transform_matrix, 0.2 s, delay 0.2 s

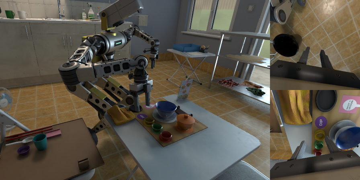R 418 -364 625, 15 -7 -99, 39 92 0, 65. L 265 399 597, 0 0 -100, 0 100 0, 36. Base. Camera 605 -1009 1012, -31 86 -41, 93 35 4
right matrix: -0.909 0.388 0.153 0.418 0.382 0.922 -0.066 -0.364 -0.166 -0.001 -0.986 0.625; gripper: 0.065
left matrix: -1.000 0.002 0.001 0.265 0.002 1.000 -0.001 0.399 -0.001 -0.001 -1.000 0.597; gripper: 0.036
base: 0.000 0.000 0.000

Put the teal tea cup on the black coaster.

right matrix: -0.956 0.272 0.114 0.323 0.270 0.962 -0.031 -0.424 -0.118 0.001 -0.993 0.612; gripper: 0.068
left matrix: -1.000 0.002 0.001 0.265 0.002 1.000 0.000 0.399 -0.001 0.000 -1.000 0.597
